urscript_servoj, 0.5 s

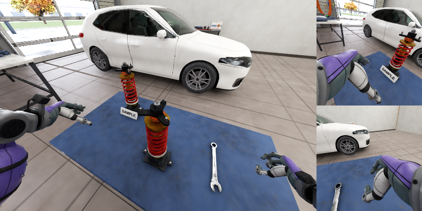R joints 99 93 -112 124 -9 -35 150, 439 -359 805, 42 43 -80, 74 -67 3, 24, tips 16 19 107, 17 74 108, 6 43 74, -10 40 66. L joints 19 35 36 138 39 -86 69, 437 373 951, 50 -40 -77, -62 -78 1, 96, tips 15 12 123, 21 -105 124, 4 -106 126, -12 -107 122. Torso joints 378. Base. Camera 186 15 1266, 75 14 -65, 18 -98 0
servoj([1.7199, 1.6283, -1.9519, 2.1671, -0.1621, -0.6055, 2.6125]) # right
rq_move(190) # right
set_thumb([0.016, 0.019, 0.107]) # right
set_index([0.017, 0.074, 0.108]) # right
set_middle([0.006, 0.043, 0.074]) # right
set_ring([-0.010, 0.040, 0.066]) # right
servoj([0.3396, 0.6185, 0.6307, 2.4156, 0.6872, -1.5043, 1.1982]) # left
rq_move(0) # left
set_thumb([0.015, 0.012, 0.123]) # left
set_index([0.021, -0.105, 0.124]) # left
set_middle([0.004, -0.106, 0.126]) # left
set_ring([-0.012, -0.107, 0.122]) # left
set_torso([0.378])
set_base([0.000, 0.000, 0.0000])

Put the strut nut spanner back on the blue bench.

servoj([1.7124, 1.6260, -1.9553, 2.2018, -0.1621, -0.7355, 2.7540]) # right
set_thumb([0.016, 0.020, 0.107]) # right
set_index([0.016, 0.075, 0.108]) # right
set_thumb([0.015, 0.013, 0.123]) # left
set_index([0.022, -0.106, 0.124]) # left
set_middle([0.004, -0.107, 0.126]) # left
set_base([0.000, 0.000, -0.0001])
